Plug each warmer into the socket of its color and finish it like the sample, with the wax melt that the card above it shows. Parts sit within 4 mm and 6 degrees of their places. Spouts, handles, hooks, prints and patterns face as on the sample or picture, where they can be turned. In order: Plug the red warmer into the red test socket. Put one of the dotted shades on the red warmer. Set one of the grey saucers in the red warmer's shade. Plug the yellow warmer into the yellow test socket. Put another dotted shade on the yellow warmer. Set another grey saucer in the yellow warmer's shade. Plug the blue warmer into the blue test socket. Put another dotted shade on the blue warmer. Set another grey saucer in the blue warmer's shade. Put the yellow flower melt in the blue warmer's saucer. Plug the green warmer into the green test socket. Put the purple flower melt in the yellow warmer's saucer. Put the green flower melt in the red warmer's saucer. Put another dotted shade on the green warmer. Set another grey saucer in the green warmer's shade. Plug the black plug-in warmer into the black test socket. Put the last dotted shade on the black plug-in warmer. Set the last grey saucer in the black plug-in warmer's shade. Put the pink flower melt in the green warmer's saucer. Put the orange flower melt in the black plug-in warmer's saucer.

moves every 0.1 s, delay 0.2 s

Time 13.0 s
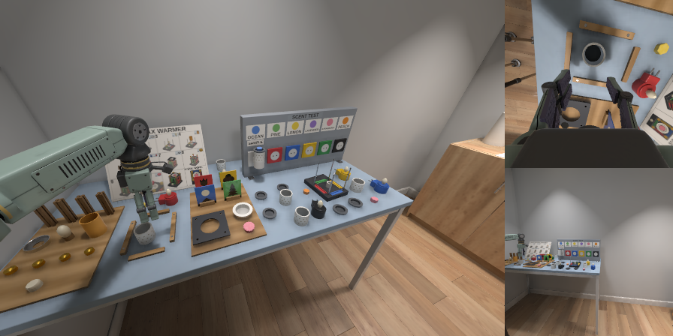C530 R420592346493600496451500587061e415543260

B527469503
B531465504
B533462504
B533463504
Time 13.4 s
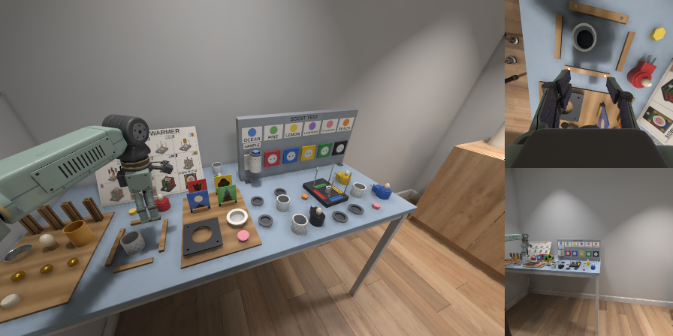C530 R420592346493600496451500587061e413543258

B529467503
B524473503
B517480502
B510489501
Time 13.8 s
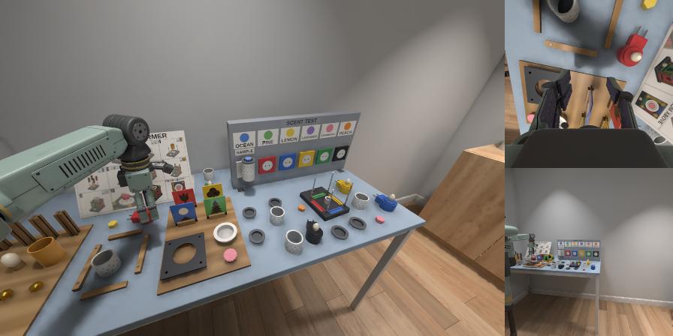C530 R420592346493600496451500587061e414543258

hold
hold
hold
hold
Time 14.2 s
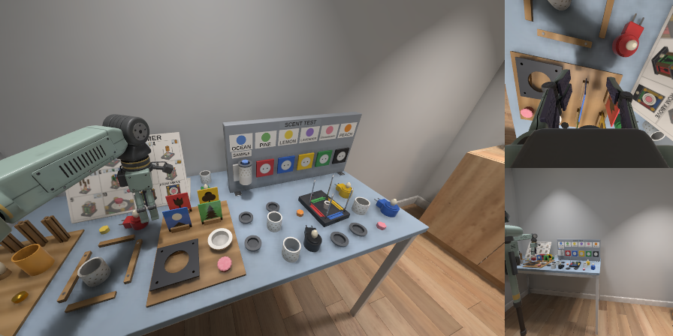C530 R420592346493600496451500587061e415543260

hold
hold
R491502504
R480504510
R470507515
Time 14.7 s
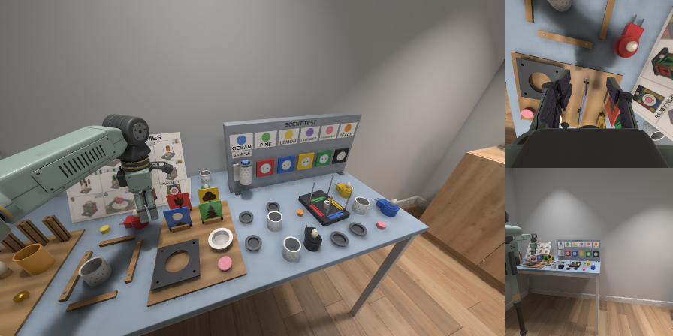C530 R420592346493600496451500587061e415543260

R464508518
R464508518
R466509517
R474507513
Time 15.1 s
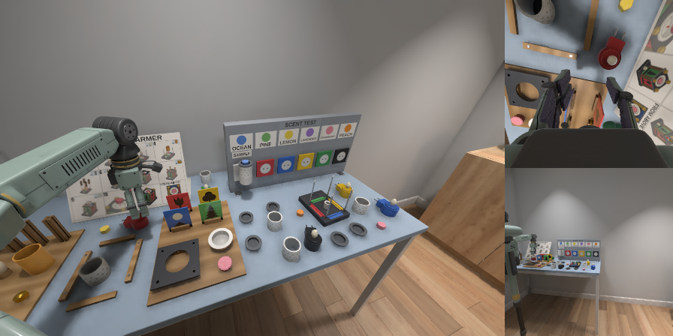C530 R407594353493600495451501587061e414547265

R482504509
R491502504
hold
hold
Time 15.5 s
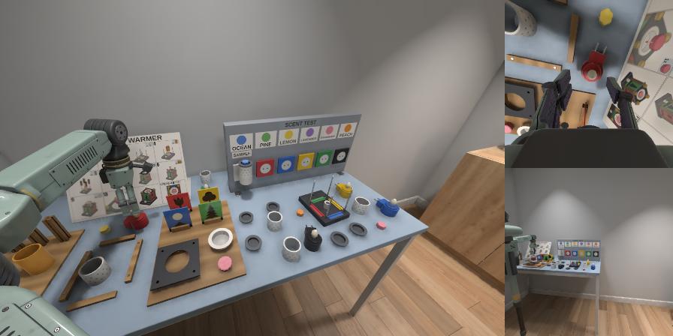C530 R397597357493600495451501587061e415550272

hold
hold
R499514503500502500500
R498529504500504501500
R498540503500506501500
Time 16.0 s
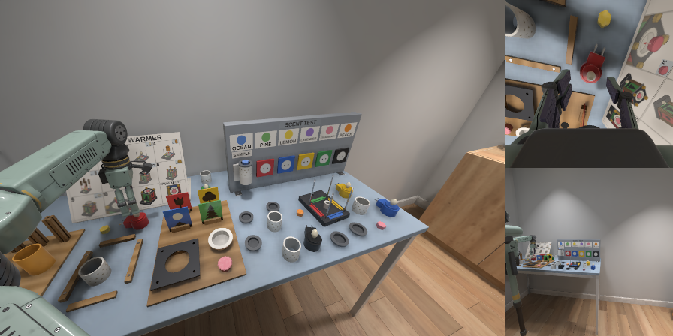C530 R397597357493600496451500587061e415550272

R499538501501505500500
R500529500500503500500
R500518500500501500500
R501508500
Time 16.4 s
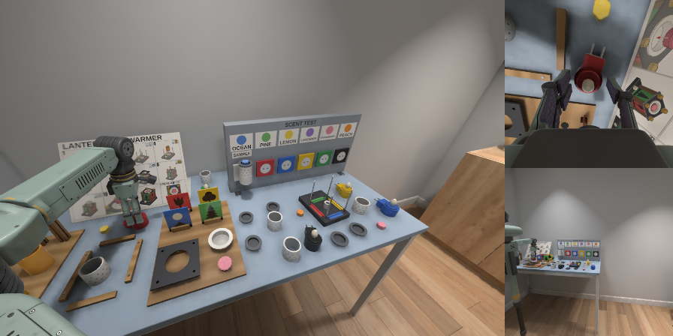C530 R396611359492600496457500590061e412557271

R500503499
hold
hold
R500500500500500500482
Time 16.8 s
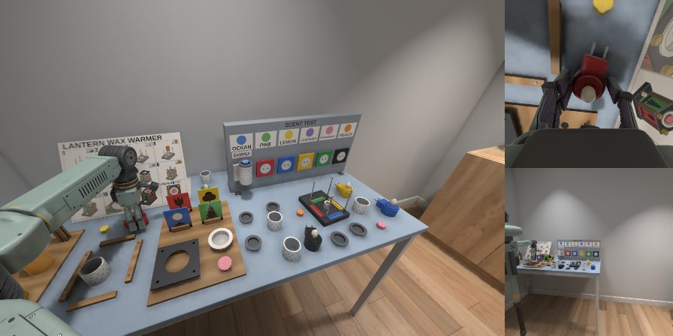C530 R396616358492600496458500591061e411559271

hold
hold
hold
hold
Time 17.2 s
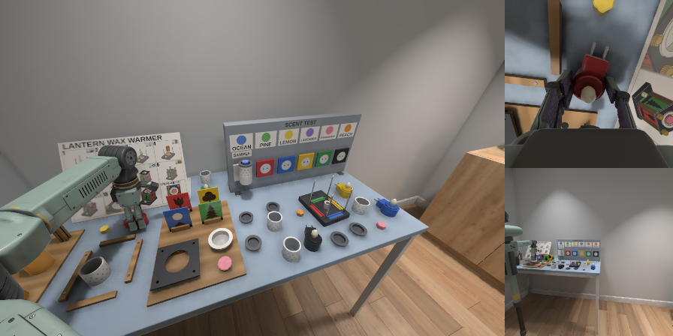C530 R396616358492600497458500591051e411559271

hold
hold
R500500500500500500490
R500498500
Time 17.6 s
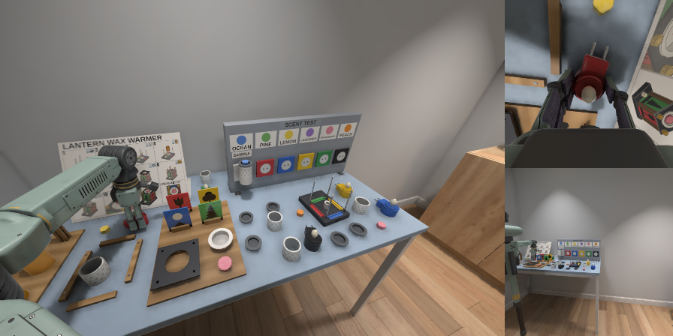C530 R396616358492600497458500591050e411559271

R501489500500501500500
R503477500500503500500
R510462500500507500500
R518454500500511500500
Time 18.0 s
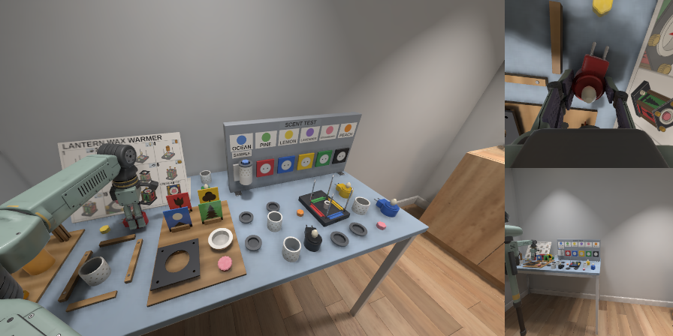C530 R397613358492600497459500591050e412558271

R527450500500513500500
R533454500500514500500
R540460501500515500500
R545466502499516500500
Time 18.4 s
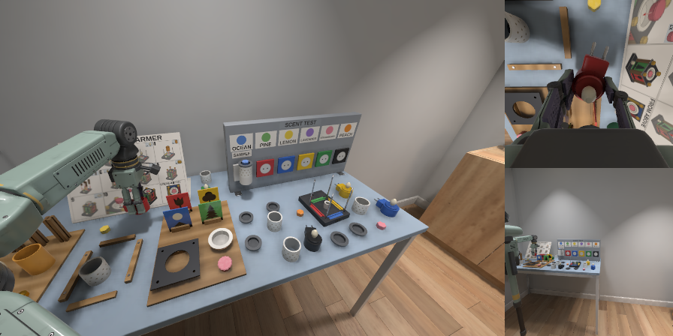C530 R405595358491600499473499596050e414550270

R550476503499516500500
R553484505500516500500
R556490506500516499500
R556493507500517499500
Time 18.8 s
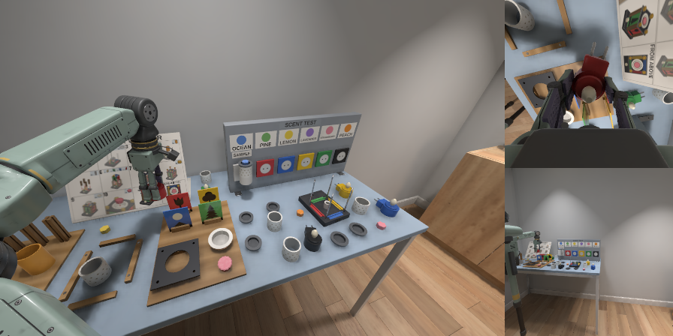C530 R424582359490600500496499600050e418543272

R558497507499518499500
R556499507500517500500
R557501507500518500500
R556502507500518499500
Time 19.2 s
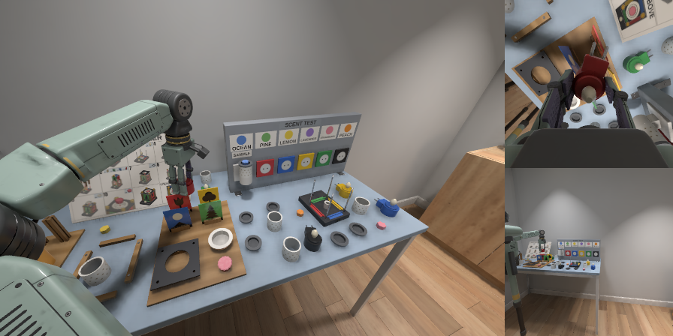C530 R448580362491600502521500598050e422541278

R557505507500517499500
R558507507500517499500e517499525
R556508508500517500500e519502527
R555509509500517500500e519514535
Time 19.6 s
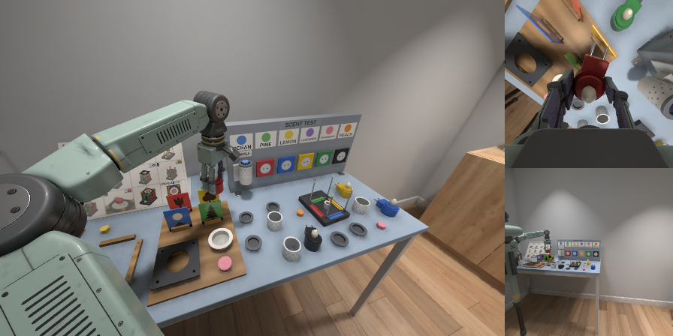C530 R469581365492600504542500591050e427540287

R555511512500517500500e521519538
R555513515500516499500
R551513521500515499500
R548513527501515500500
